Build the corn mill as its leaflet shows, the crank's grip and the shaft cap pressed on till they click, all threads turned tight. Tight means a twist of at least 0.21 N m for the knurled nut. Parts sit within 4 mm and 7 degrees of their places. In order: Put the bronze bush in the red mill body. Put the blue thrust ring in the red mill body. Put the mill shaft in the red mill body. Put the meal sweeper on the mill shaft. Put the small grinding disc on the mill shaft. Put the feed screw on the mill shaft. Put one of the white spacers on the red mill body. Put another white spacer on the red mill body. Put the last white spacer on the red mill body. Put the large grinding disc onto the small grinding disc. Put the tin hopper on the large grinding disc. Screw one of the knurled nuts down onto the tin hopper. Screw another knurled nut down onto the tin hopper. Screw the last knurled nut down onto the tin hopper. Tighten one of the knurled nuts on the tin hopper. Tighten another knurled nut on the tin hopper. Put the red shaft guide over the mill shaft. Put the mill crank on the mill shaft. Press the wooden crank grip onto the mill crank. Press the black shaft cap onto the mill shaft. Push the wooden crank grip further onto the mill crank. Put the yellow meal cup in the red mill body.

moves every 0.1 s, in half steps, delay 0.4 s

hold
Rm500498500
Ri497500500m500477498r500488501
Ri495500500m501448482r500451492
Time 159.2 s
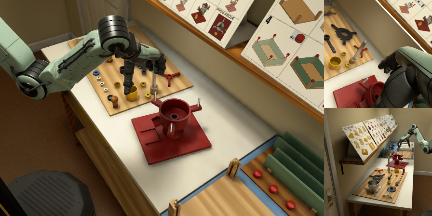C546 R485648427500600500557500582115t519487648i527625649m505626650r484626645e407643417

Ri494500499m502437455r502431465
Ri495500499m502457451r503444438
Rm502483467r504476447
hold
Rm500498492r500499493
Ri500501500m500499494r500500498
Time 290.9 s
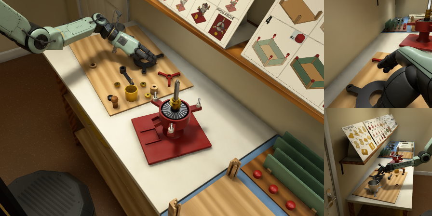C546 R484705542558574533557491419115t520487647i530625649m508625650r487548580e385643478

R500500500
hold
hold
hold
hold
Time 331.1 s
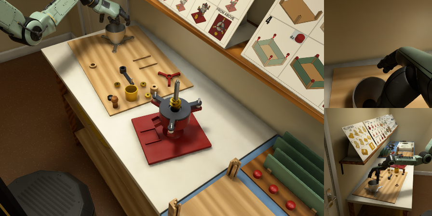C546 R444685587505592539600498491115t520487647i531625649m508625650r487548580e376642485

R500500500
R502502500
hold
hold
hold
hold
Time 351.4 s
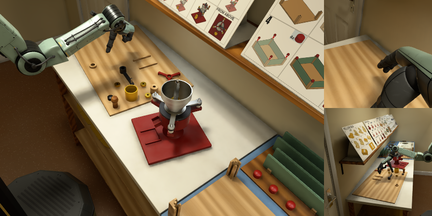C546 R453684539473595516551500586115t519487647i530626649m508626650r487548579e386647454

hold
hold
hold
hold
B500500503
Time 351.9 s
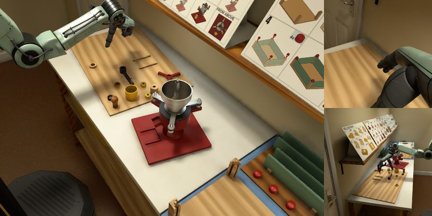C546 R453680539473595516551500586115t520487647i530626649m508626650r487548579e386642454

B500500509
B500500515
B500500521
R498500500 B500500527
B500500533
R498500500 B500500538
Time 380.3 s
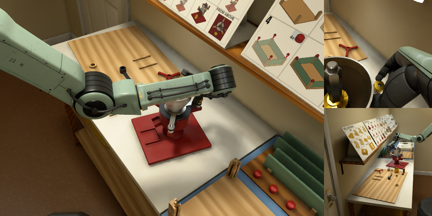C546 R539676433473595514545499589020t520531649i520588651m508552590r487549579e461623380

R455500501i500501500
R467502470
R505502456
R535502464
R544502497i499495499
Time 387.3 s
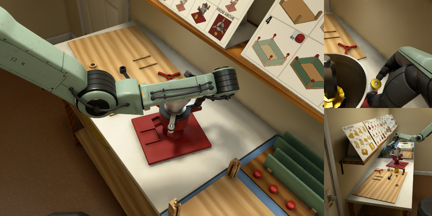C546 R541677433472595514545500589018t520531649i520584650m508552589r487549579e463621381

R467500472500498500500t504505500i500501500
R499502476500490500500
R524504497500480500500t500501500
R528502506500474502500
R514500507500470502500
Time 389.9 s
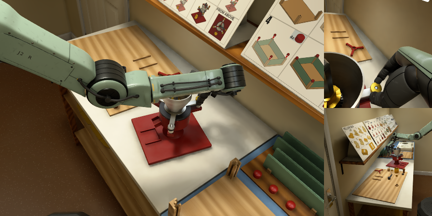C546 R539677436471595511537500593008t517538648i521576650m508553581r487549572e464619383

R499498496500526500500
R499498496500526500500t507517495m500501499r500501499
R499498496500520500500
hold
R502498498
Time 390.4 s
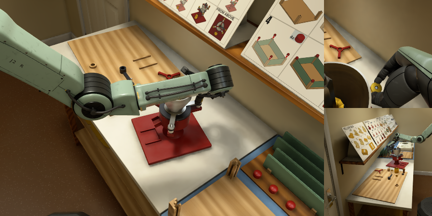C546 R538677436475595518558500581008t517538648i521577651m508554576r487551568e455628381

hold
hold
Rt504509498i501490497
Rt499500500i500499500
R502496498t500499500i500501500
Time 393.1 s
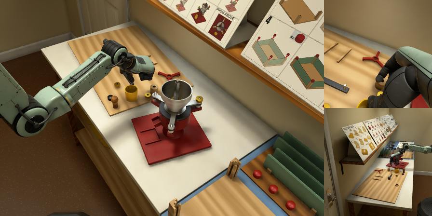C546 R475694484486596526589500546021t519528648i520584650m508552590r487548579e404649384

R458522523
R478514511
hold
hold
hold
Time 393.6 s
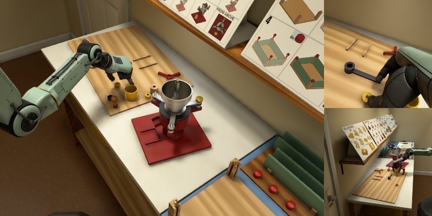C546 R455702495487595528590500543021t519528648i520584650m508552590r487548579e399649384

R500520502
R500540502
R500546500
R500538500
R500522498
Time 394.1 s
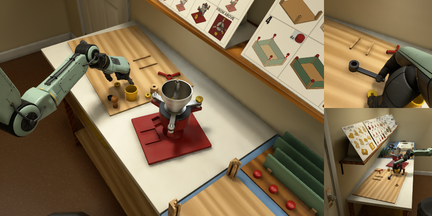C546 R454706495487595528590500543021t519528648i520584650m508552590r487548579e399649385

hold
R500500500
hold
Rt501501501i500497500
Rt501504501i501494500
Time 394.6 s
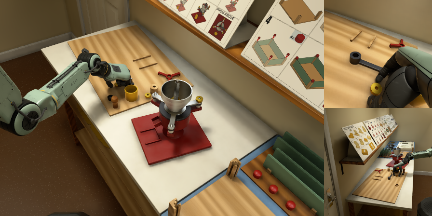C546 R454712495487595528590500543021t519528648i520584650m508552590r487548579e400649385

Rt501505500i501494500
Rt500506500i500494500
Rt500506500i500494500
Rt500501500i500499500
Rt500505498i501493498m500500499
Rt501511496i502488496m500500496r500500497
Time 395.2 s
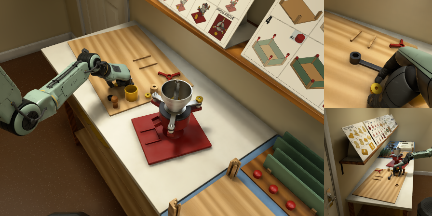C546 R454712495487595528590500543013t520533649i521578651m508552590r487548579e400649385

R502498498t501516496i502484495r500500496
R506478491m500500496
R512458479t502515496m500500496r500500497
R526444460500498500500t502510497i502490497m500500496r500500497
R536436441500496500500t501508498i501491498m500500496r500500497
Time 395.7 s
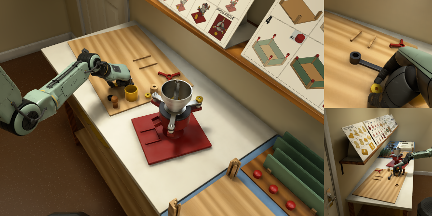C546 R455712495487595528590500543010t519535648i521575650m508552587r487548577e400649385

R543434434500494500500t501510498i501490498m500500496r500501497
R543436432498494500500t501512497i501488497m500500496r500501497
R543434434498496500500t501513497i502487496m500500497r500501497
R543436434500496500500t502515496i503485495m500501497r500501497
R545436431500494500500r500501498
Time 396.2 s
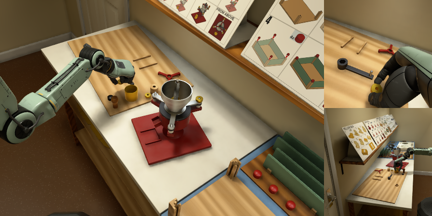C546 R463695481486595528589499546010t519535648i521576650m508553580r487549571e398650377

R545434431498494500500i502486496r500502499
R545434431498496500500
R545436433498496500500
R545436433498494500500
R545436431498494500500
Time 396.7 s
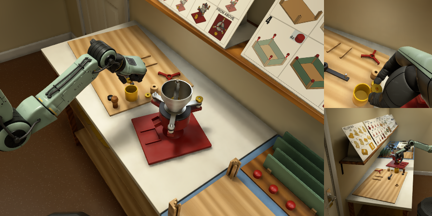C546 R474678463485595527587499549010t519535648i522575650m508554576r487551568e397650374

R546438429498494500500
R548440428498494502500
R550444426498494502500
R549448424498494500500
R551454422498496500500
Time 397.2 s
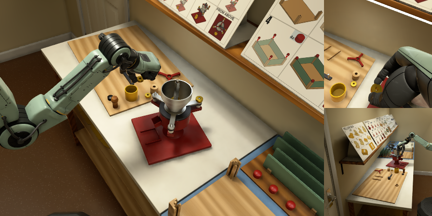C546 R487659442484595526584499554010t519535648i521575650m508554576r487552568e405649375

R552460419498494500500
R554478417500494500500
R554500417500494500500
R546536429
R535566445498496500500
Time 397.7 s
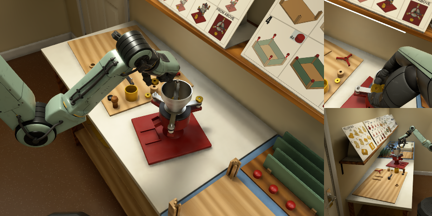C546 R501646420483595525581499559010t519535648i521575650m508554576r487552568e421646374

R521588465
R510594481
R503578493
R500556498
R500528500
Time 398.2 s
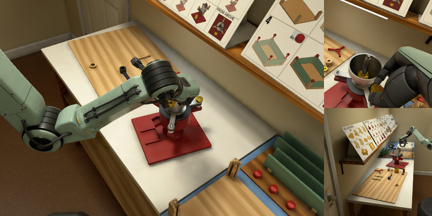C546 R511659405481595525579500562010t519535648i521575650m508554576r487552568e424645369

Rt502512497i501488496r500500499
Rt502511498i501490497
Rt502506499i501494499
Rr500500501
R500500502500500498500i501494498
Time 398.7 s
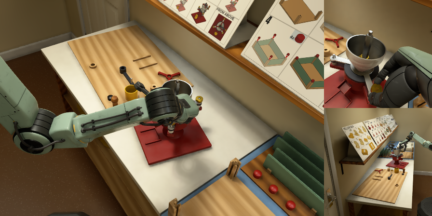C546 R511672404481595524579500562010t520535648i521575650m508554576r487552568e420647368

Rm500500501
R498500502499500496500
hold
R498502500500500498500
R498502502499500496500
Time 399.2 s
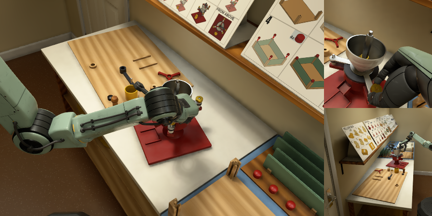C546 R511672404482595524579499562011t521535649i521576650m508554576r487552568e419647368

hold
R500500502501500496500
hold
R498500500500500498500t500506498
R498500502499500496500
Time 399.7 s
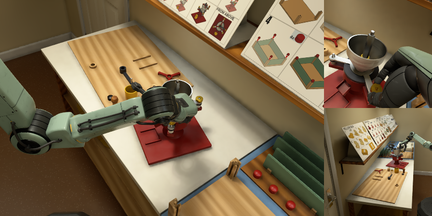C546 R511672405485596523579497562011t521535649i521576650m509554577r487552568e417647369

hold
R498502500500500498500
R500504500
R500506500
R500508500
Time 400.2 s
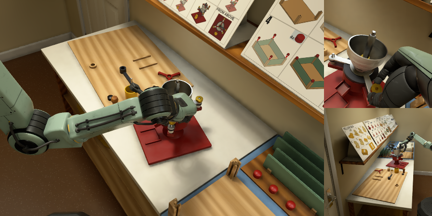C546 R511673405488596523579495562011t520534648i521576650m509554577r487552568e416648369

R500508500
R500508500
R500508500
R500508500
Rt499507499i501493499
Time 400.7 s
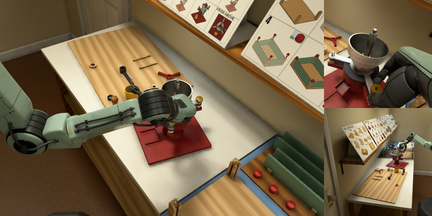C546 R511675405489597523579494562011t520534648i521576650m509554577r487552568e415648369

Rt499506499i501493498
Rt499508499i501491498m500500499
Rt499509498i501489497
R500502498500502502500t500511497i502487496
R503500495502512508500t500513497i502486496r500500499
R506498491503522514500t500513496i502485495
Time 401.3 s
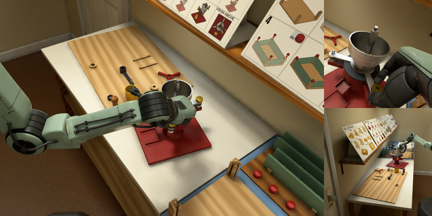C546 R511676405489597523579494562010t521536648i521575650m509554576r487552568e415648369

R504498491503528512500
R502498491501530504500
R500496492500528500500
R498498492498528500500
R498498492498530500500
R498496492500528498500
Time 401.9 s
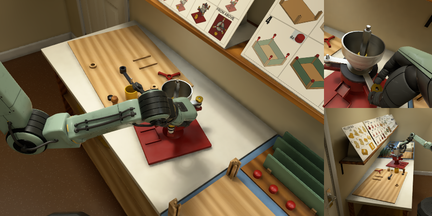C546 R512676405485595528588500547009t521536648i521575650m509554576r487552567e412648369

R498498492500516498500
R500496492
hold
R500498492500502500500
hold
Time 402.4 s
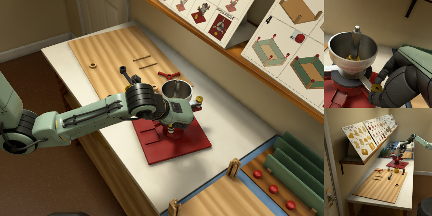C546 R511676405493595530597500524009t521536648i521575650m509554576r487552567e405650370

Rt499510498i502489497
R501498494t500503499i501496499
R497498497t500499500i499500500
R478498511i499501500
R461500521t500499500
R482500500i501498499
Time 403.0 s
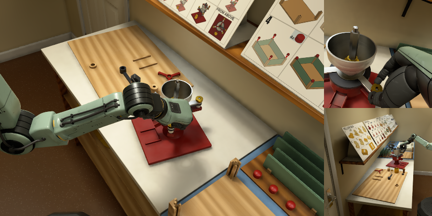C546 R511676405493595530597499523010t521536648i522575650m509554576r487552567e405650370

R510500471
R512500450i500495499
R504502444i499492498
R526500468i500488498
R550498504i501490498
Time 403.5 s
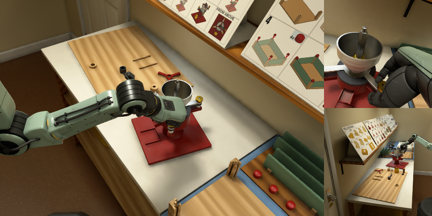C546 R508676406494595530597499523015t521535648i521584651m509554576r487552567e403650370

R529498531498500500500t499499500i500501500m500500502r500498505
R493502542i500504500m500499509r500497507
R486500550t501499500i499505501r500498507
R493500553r500499505
R472500531t508508500m499500503
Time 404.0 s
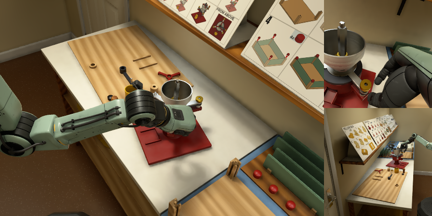C546 R516676400493595531597500523011t521534648i521574649m509554576r487551567e410649369

R448502497t505509499r500500501
R471502471t501502500m500500502r500500501
R509498457t498499500m500500503r500500502
R513500448
R503500448i500494499
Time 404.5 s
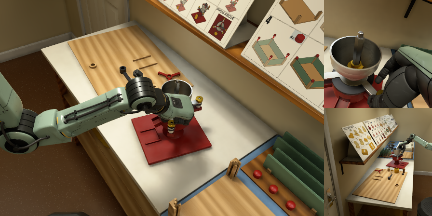C546 R510676409493595530597500523014t521533649i520580650m508552585r487548576e402650370

R527500474i500491498r500500501
R552498505
R529500529i500499500
R492502541i500501500m500500501r500500501
R486500550
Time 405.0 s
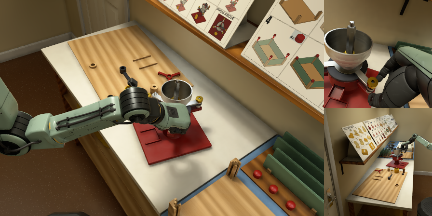C546 R512676398493595531597500523014t520533649i520580650m508552588r487548578e405650369

R493500553t506503500i500501500
R471500529t507508500
R448502497t505508499
R472502473t501502500
R510498459t499499500
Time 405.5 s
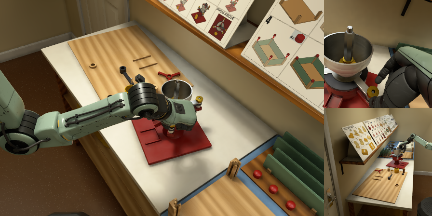C546 R513676409493595530597500523020t518527649i521579650m508552589r487548580e408649371

R513500448
R505502446i499494499
R527500472i500491499
R552498505t499500500i500493499
R529500529i500499500
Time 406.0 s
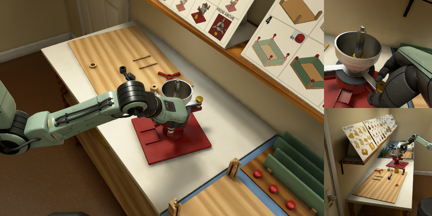C546 R509676404494595530597499523017t521533649i521586651m508552589r487548580e403650369

R490502541i500501500
R486500550
R495500552t506503500i500501500
R473500528t507507499
R448502497t505508499
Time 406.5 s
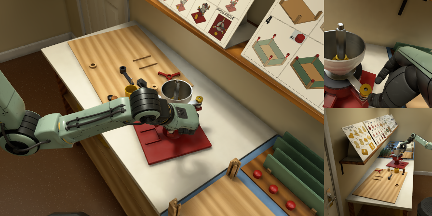C546 R515676403493595530597500523016t514530649i520579650m508552589r487548580e408649370

R472502473t501502500
R508498459t499500500
R513498448t498499500
R505500446i499494499
R527502472t499499500i499491499
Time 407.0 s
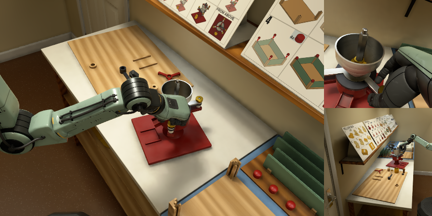C546 R507677408493595530597500523013t521534648i521579650m508552589r487548580e401650370

R552500505i500493499
R529498529i500499500
R492500541i500501500
R488500550
R494500550t506503500
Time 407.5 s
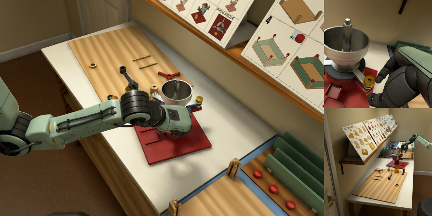C546 R515676399493595531597500523013t519533648i520579650m508552589r487548580e409649369

R471502529t507508500
R448502497t505509499
R472502473t501502500
R508498459t499499500
R513500448
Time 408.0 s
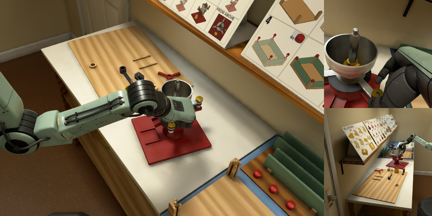C546 R511676409493595530597500523015t520531649i520579650m508552589r487548580e406649370

R505502446i499494499
R527500472i500491499
R552498505t499500500i500494499
R529500529i500499500
R490502537i500501500
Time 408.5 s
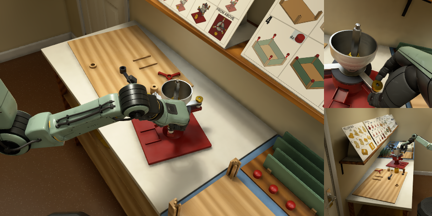C546 R509676401493595530597500523017t520533649i520586651m508552589r487548580e403650369

R481500527
Rt506502500
R497500505t506503500
Rt506504500
R504502507t504505499
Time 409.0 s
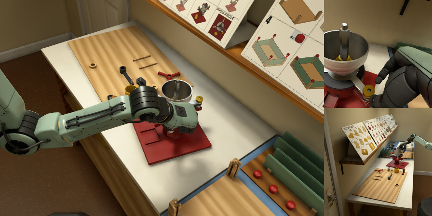C546 R514676404493595530597500523017t515530649i520579650m508552589r487548580e407649370

R508500527t503506499
R507500541t502507499
R475500526t501509499
R446500495
R469500472t498499500
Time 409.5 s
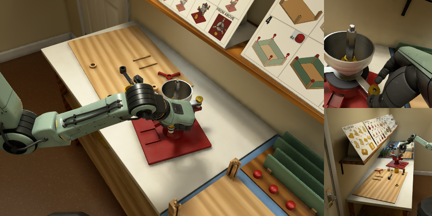C546 R513677405493595530597500523018t521528649i520579650m508552589r487548580e408649370

R508498459t498497500
R514502450t498497500
R507502445
R527502472t499499500i500492498
R550498504i500493498
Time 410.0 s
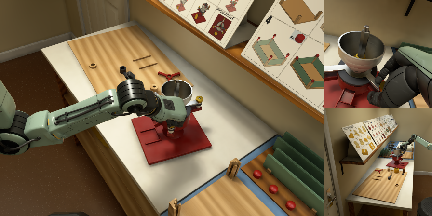C546 R508676406494595530597499523015t521534649i521584651m508552589r487548580e403650370

R529498529i500499500
R493502542
R488502550
R495500552t507504500
R471500529t507509500
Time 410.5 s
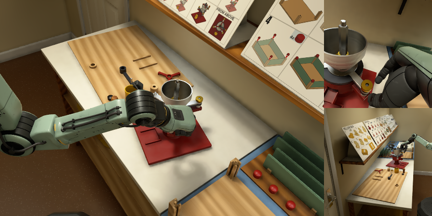C546 R516676400493595530597500523014t520533649i520578649m508552589r487548580e409649369

R448502497t504509499
R472502473t500502500
R508498459t499499500
R512500450t498498500i499500500
R505502448
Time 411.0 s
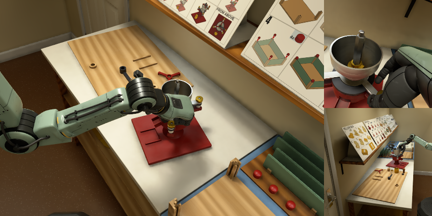C546 R508677409493595530597500523013t521534649i521579650m508552589r487548580e402650370

R527502472i500492499
R552498503i501493499
R529498529i500499499
R490502541i500501500
R486502550
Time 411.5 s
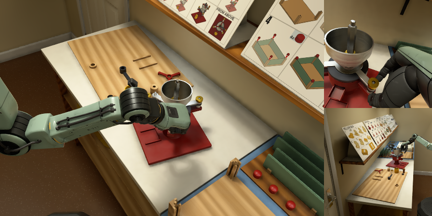C546 R510677399493595530597500523015t520533649i520582650m508552589r487548580e405650369

R495500552t507504500
R472500531t508508500
R448502497t505508499
R471502471t500502500
R508498459t498499500
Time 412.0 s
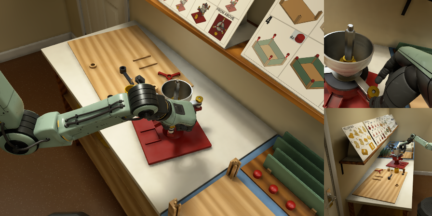C546 R514677407493595530597500523021t516525649i520580650m508552589r487548580e408649371

R512500450
R505502448i499495499
R527502472i500492498
R550498506i500493499
R529498529i500499500
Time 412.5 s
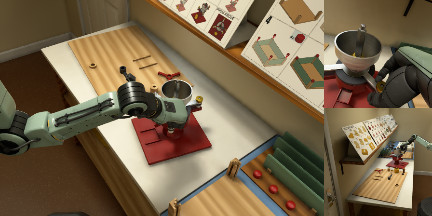C546 R509677404494595530597499523017t520533649i521585651m508552589r487548580e403650369

R492500541
R486500550i500501500
R493502553t507505500
R472502531
R448500497t504509499
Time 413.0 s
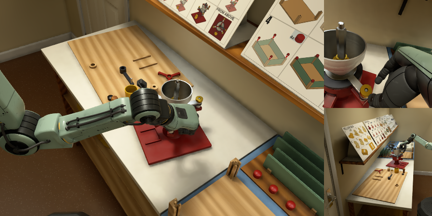C546 R515677402493595530597500523016t515530649i520579650m508552589r487548580e408649370

R471500471t500502499
R508498459t499499500
R512500450
R505502448i499495499
R527502472i499492499
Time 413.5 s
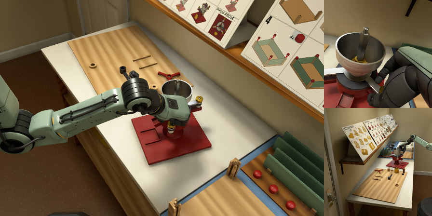C546 R507677408493595530597499523012t521535648i521580650m508552589r487548580e401650370

R552498503i500494499
R529498529i500499500
R490502541
R486502550i500501500
R497502552500498500500t507503500
